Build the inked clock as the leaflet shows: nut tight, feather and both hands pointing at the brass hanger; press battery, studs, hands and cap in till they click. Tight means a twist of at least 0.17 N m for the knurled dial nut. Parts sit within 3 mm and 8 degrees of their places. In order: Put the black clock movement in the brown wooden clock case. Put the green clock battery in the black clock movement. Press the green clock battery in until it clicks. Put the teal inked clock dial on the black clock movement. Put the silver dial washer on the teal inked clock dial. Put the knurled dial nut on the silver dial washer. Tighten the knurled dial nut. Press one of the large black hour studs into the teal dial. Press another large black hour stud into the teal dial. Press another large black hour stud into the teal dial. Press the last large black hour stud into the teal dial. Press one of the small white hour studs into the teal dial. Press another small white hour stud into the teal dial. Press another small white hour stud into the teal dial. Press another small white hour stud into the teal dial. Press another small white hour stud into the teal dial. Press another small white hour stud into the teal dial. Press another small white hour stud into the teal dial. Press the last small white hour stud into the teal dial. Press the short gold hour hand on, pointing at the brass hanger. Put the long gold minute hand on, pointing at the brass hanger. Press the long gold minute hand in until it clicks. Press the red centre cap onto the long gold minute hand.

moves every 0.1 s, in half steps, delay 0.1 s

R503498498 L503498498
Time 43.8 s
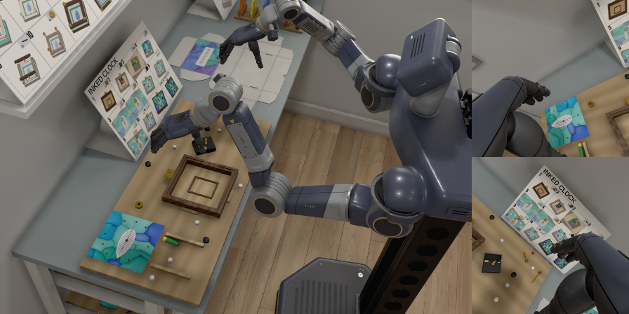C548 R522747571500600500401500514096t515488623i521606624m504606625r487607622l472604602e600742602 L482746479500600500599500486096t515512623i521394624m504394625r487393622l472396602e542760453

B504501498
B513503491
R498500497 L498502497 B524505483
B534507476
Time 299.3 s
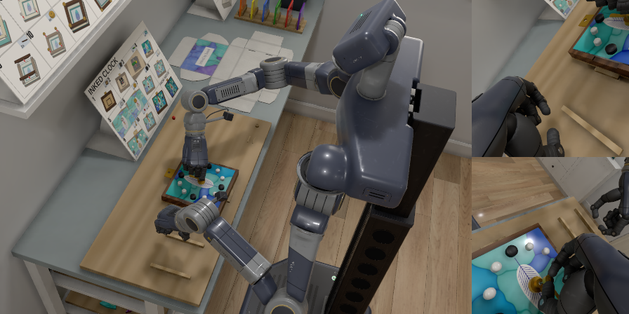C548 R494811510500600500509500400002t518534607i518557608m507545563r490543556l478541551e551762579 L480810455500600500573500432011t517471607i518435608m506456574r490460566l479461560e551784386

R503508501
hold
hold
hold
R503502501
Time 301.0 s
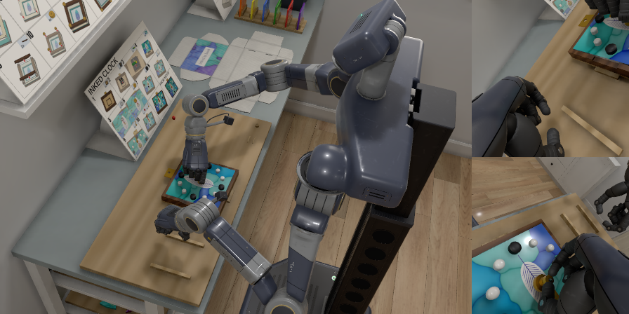C548 R494815510500600500508500400004t518532607i518558609m507545563r490543556l478541551e552764579 L480810455500600500573500432011t517471607i518435608m506456574r490460566l479461560e551784386

Rt500496500i499506500m500499503r500499502l500499501
Rt500499499m500499506r500497503l501497503
Ri500502499m500500506r500498506l500498505
Rt500501500m500500506r500499504l500499503
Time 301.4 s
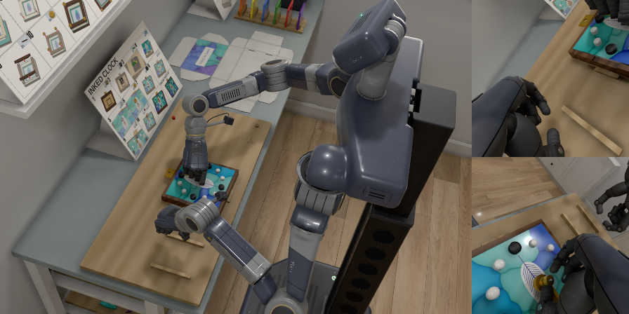C548 R494815510500600500508500400010t518529606i518564608m507544567r490541558l479539553e552764579 L480810455500600500573500432011t517471607i518435608m506456574r490460566l479461560e551784386

Rm500500506l500500502
R503496501500504500500r500500502l501500502
R503488501500510500500
R501486502500524500500r500500502l501500502e513498515
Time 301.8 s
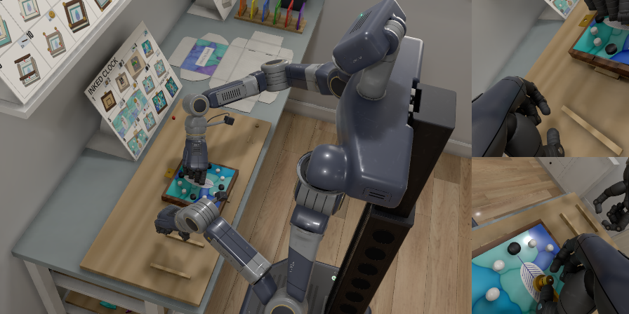C548 R494814510500600500506500400009t518529607i518564608m507544574r490540563l479539557e552764579 L480810455500600500573500432011t517471607i518435608m506456574r490460566l479461560e551784386

R501492502500542500500r500500502l500500502e528504522
R504498502500560500500r500500502e541512525
R504500502500576500500r500500502
R504498502501584502500l500500501
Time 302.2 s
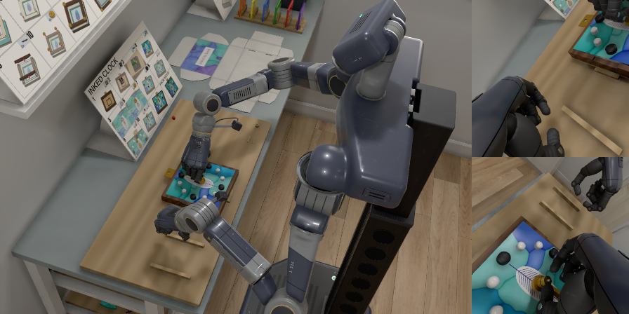C548 R494813510500600501469501405009t518529607i518564608m507544574r490540565l479539559e558765583 L480810455500600500573500432011t517471607i518435608m506456574r490460566l479461560e551784386

R504498499499586503500
R504498499498588501500
R503498501500590500500
R501500502500592500500
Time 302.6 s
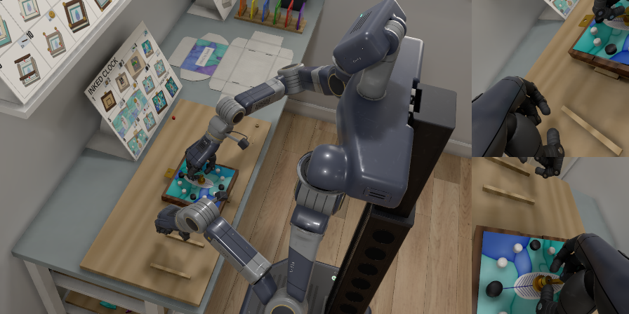C548 R495813510500600500417500444009t518529607i518564608m507544574r490540566l478539560e567771584 L480810455500600500573500432011t517471607i518435608m506456574r490460566l479461560e551784386

R501500502500592500500
R501500502502592499500e476540434
R502500503502592499500
R502502503502588499500e455518431
